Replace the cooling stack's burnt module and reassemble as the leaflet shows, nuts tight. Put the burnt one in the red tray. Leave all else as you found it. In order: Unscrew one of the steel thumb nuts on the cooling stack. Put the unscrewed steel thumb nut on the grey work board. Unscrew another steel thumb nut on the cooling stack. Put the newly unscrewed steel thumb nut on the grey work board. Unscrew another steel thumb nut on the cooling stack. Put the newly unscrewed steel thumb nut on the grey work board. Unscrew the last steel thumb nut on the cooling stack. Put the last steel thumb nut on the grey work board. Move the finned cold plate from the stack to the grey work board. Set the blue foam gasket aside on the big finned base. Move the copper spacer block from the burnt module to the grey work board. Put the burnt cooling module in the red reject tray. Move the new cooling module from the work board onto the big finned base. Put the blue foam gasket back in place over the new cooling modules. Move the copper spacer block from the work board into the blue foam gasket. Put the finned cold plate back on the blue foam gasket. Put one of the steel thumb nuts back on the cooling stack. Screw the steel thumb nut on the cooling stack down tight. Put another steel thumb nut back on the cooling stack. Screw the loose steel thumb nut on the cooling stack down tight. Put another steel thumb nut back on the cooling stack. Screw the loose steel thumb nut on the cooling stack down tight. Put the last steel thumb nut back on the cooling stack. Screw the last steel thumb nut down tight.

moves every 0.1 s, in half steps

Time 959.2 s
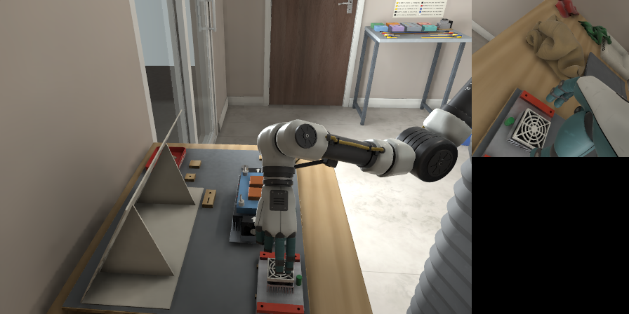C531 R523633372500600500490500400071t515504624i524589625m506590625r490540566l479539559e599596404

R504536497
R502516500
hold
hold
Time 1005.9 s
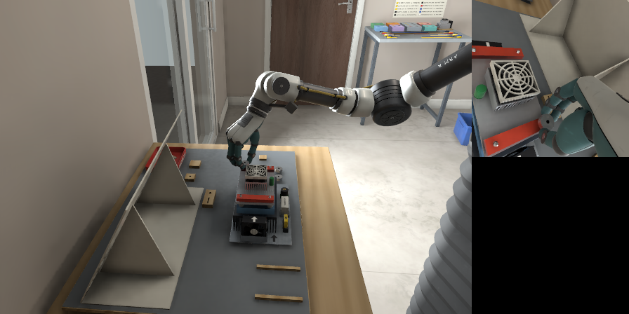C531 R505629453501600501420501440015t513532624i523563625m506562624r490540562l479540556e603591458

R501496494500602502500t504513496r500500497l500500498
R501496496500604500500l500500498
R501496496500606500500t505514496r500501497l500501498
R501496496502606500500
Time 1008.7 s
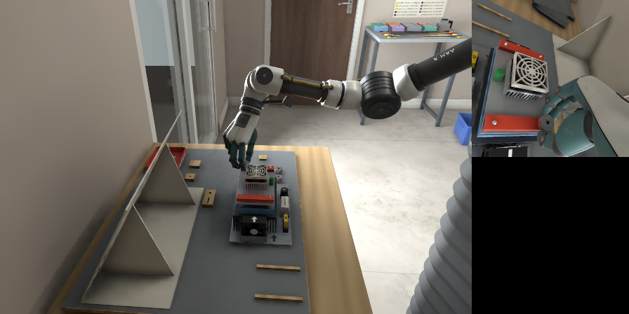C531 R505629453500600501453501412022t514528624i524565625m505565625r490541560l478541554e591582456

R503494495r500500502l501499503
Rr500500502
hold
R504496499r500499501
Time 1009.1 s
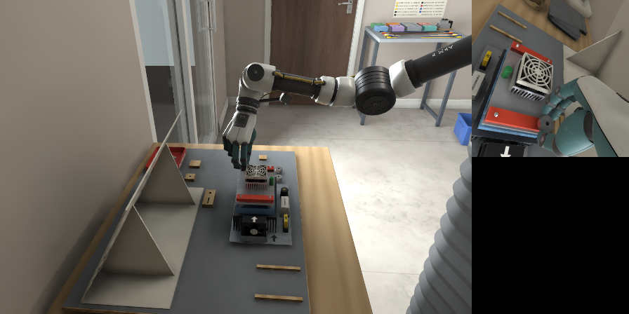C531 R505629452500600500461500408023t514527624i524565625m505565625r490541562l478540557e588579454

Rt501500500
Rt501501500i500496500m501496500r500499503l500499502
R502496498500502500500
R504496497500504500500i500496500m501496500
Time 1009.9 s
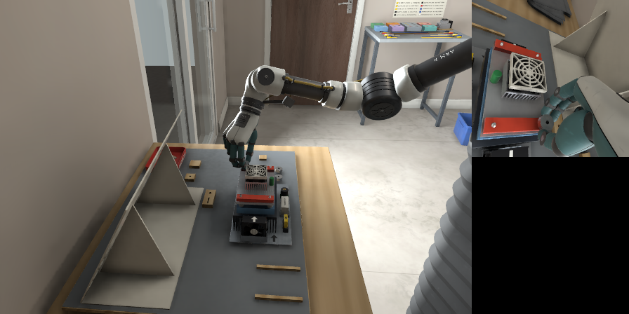C531 R505629453501600501437501422017t514530624i524562625m507562625r490540564l479540557e594584457

R505496497498592502500t501507499i499498500m500498500r500500497
R504496497500596502500t502509498i500497499m499496499r500500497l500500498
R503496495500598500500t502510497i500495498m499495498l501501498
R501498496500600500500t503511497i499494498m499493497r500500497l501501498
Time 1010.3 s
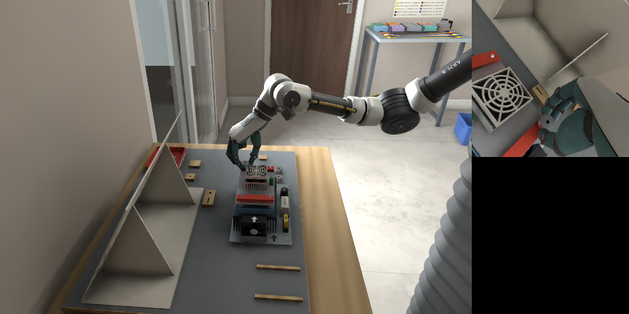C531 R505629453501600500402501480016t514531624i524562625m506562625r490540561l479540555e606595456

R501498496502604502500t503512496r500501497l500501498
R501496496502608502500t503513496i499494498m500493497l500500498
R501496496502608500500r500501498l500500498
R500496498502608500500
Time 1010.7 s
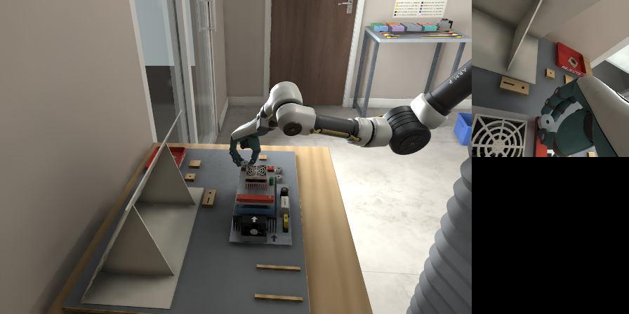C531 R505629452500600499416500554015t514531624i524562625m506561625r490541558l479541552e606600440

R500496498502608500500
R501496496502604500500r500501499l500501499
R501494496502572498500
R502494498502532498500
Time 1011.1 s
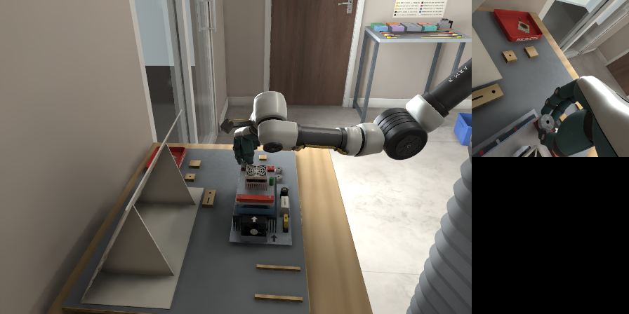C531 R505629452500600500461500592015t514531624i524562625m506561624r490542557l478541551e596595427

R502494498r500501499
R502494498
Rt503511497i499495499m500495498
R502494498502498500500t501505499i500498499m500498499
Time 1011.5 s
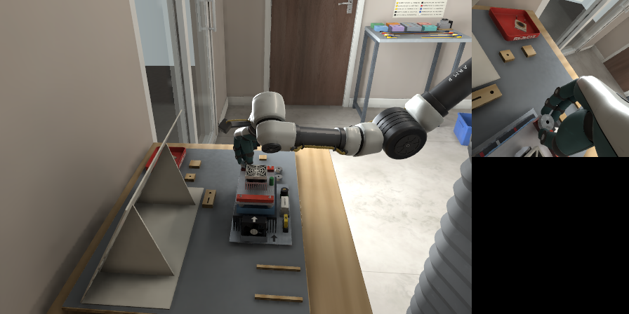C531 R505629452500600500462500593016t514531624i524562625m506561625r490543556l478542551e595595426

R502494498502494500500t500499500i500501500m500501500r500499500
R502496498500462500500t500498500i500502500m500502500
R502496500498422500500
R504498499500398500500
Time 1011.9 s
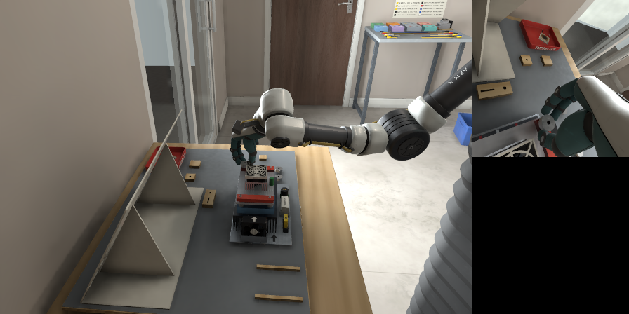C531 R505629452500600500431500572020t514529624i524564625m506564625r490542556l478542551e599598430

R504496499500392500500
R502496500500394500500i500499500
R502496500498392500500
R502496498498394500500
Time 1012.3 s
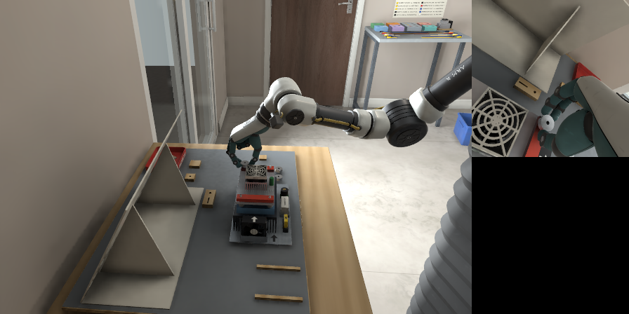C531 R505629452501600501400501503020t514529624i524564625m506564625r490542556l478542551e607599447

R502496498498396500500
R502496498498398500500
R502496500498404500500
R502496500498406498500
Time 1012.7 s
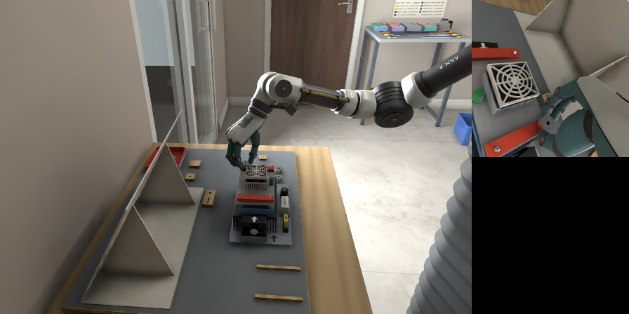C531 R505629452500600501417501444020t515528624i524563625m506564625r490542556l478542551e602591458

R502496500498412498500
R502496498498418498500
R504494497498444500500
R503492495498474500500
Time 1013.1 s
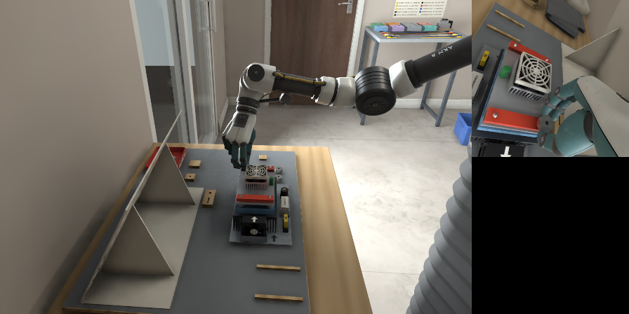C531 R505629452500600500461500408021t514528624i524563625m506564625r490542556l478542551e588579455

hold
Rt500502500
hold
hold
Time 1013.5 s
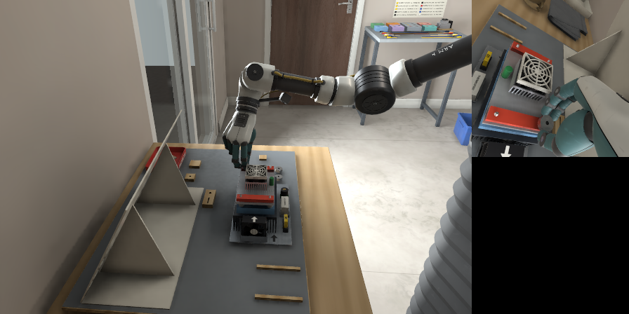C531 R505629452500600500461500408020t514528624i524563625m506564625r490542556l478542551e588579454

R504498497502502500500t501500500i500496500m500496500r500499510l501497509
R504498497502504502500
R504496497500506502500t501501500i500499500m500499500
R504496499500512500500t501507499r500500502l500500501
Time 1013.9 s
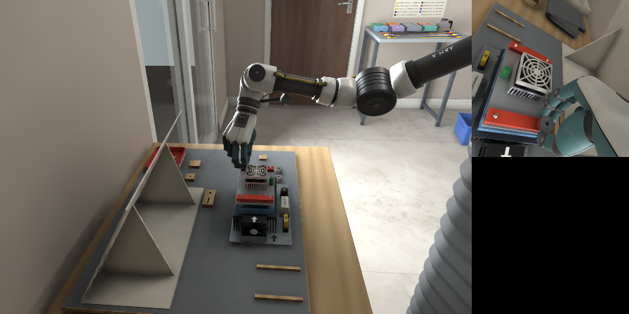C531 R505629452500600501459500409019t514527624i524561625m506561625r490541566l479538560e589580455

R504498499500538500500t502513497i499499499m500499499r500500497l500500498
R504498499500568500500t502516496i499495498m500496498l501500497
R505496497500588500500t502513496m500495498
R503496495500596502500t502513496i499493498m500493497r500500497l501501497
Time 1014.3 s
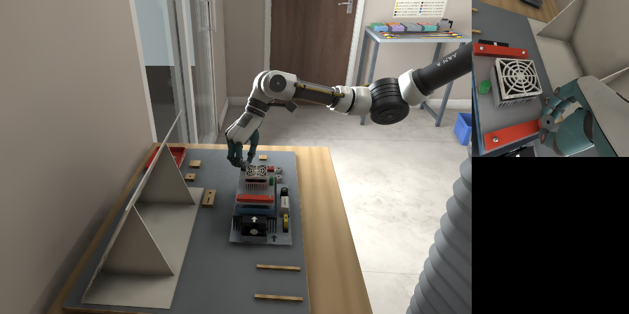C531 R505629453501600501420501440015t514532624i524562625m506563625r491540563l480539557e600588459

R501496496500598502500t502511497
R501496496500600502500r499500497l500500497
R501496496500604502500t503512497r499500497l500500498
R502496498500606502500
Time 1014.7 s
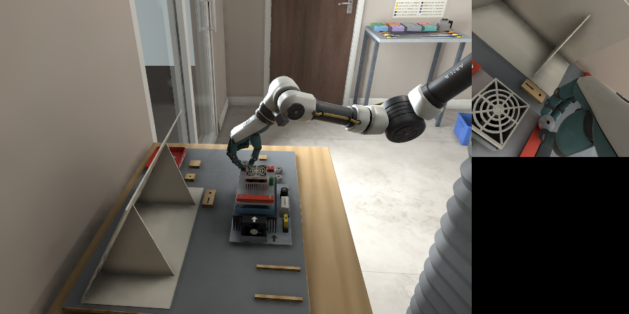C531 R505629452500600500400500498015t513531624i524561625m506562625r490540560l479539554e608598451

R502496498502608500500r500501497l500501498
R502496498502608500500
R502496498502608500500
R502496498502608500500r500501499l500501499
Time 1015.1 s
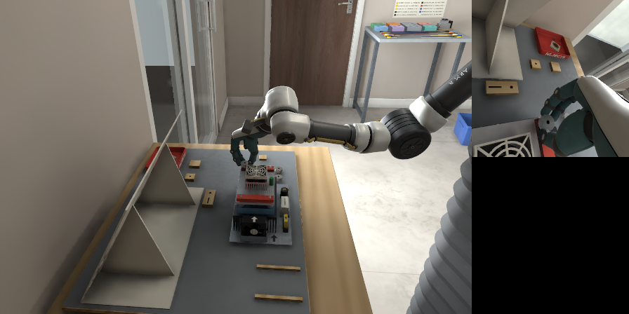C531 R505629452500600499434500575015t514531624i524561625m506562625r490541557l479540552e602600433

R502494498502592500500
R502494498502554500500
Rr500501499l500501499
hold
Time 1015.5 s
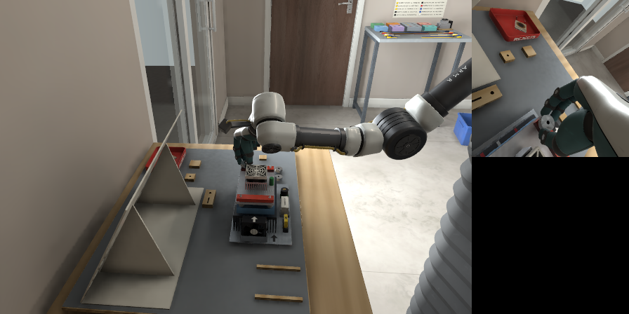C531 R505629452499600500462500593015t514531624i524561625m506562624r490542556l478541551e595595426

hold
R502494498502498500500t502507498i499497499m500496498
R502494498502490500500t500501500i500499500m500499500
R504496497500454500500t500498500i500502500m500502500
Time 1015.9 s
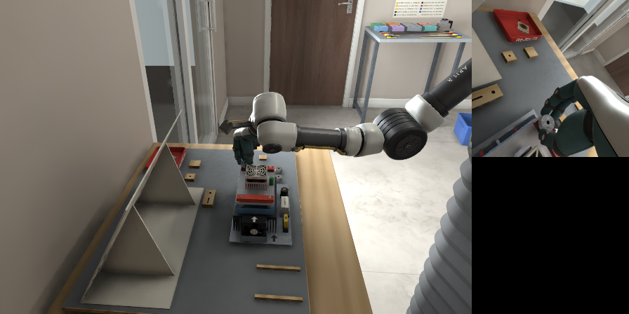C531 R505629452500600501459499591016t513531624i524561625m506563625r490542556l478542551e595595426

R504496499500416500500t500498500i500502500m500502500
R504496499500396500500
R502496500500392500500t500499500
R502496500500390500500
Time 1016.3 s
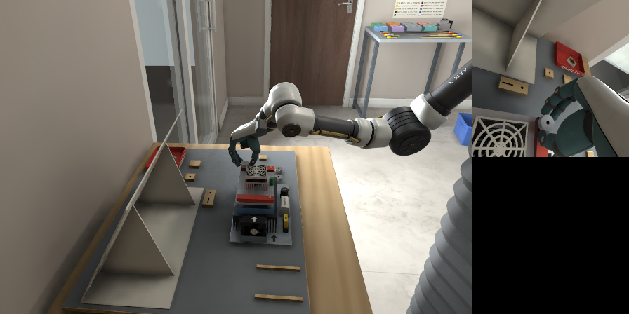C531 R505629452500600501407500537020t514529624i524563625m506565625r490542556l478542551e605600439

R502496498498392500500i500501500r500499501l500499501
R504496497498394500500
R504496497498396500500
R502496500498400500500r500499502l501499502
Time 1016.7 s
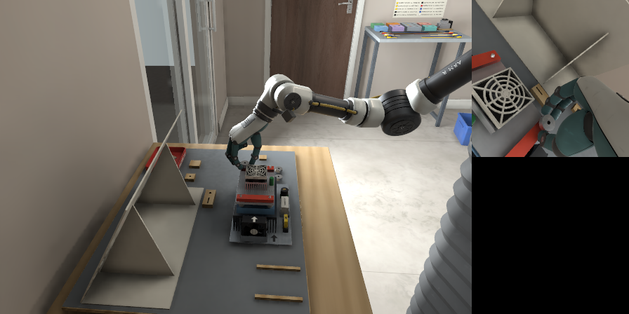C531 R505629452500600501407501463021t514528624i524564625m506565625r490541557l478541552e606595455

R500496500498402500500t501500500m500501500l501499504
R502496498498408498500i500501500
R502494498498414498500r500501504l500499503
R502494498498422500500r500500504l500500502
